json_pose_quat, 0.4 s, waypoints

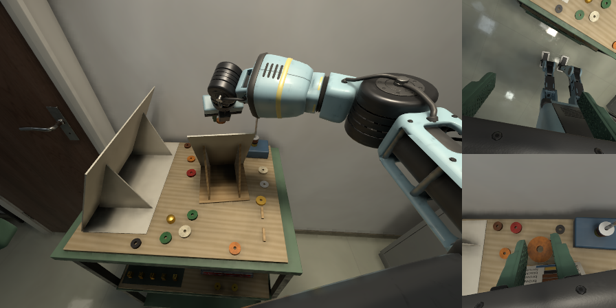R 690 -98 216, 60 -2 -80, -3 -100 0, 31. L 260 240 388, 0 0 -100, 0 -100 0, 110. Base. Head -12 43. Camera 138 -17 562, 72 -15 -68, -21 -98 0
{"right": {"position": [0.690, -0.098, 0.216], "rotation": [0.005, 0.949, -0.013, 0.315], "gripper": 0.031}, "left": {"position": [0.260, 0.240, 0.388], "rotation": [0.000, 1.000, 0.000, 0.000], "gripper": 0.110}, "base": [0.000, 0.000, 0.000], "head": [-0.207, 0.747]}

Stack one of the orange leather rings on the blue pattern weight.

{"right": {"position": [0.713, -0.237, 0.220], "rotation": [-0.002, 0.942, 0.015, 0.335], "gripper": 0.028}}
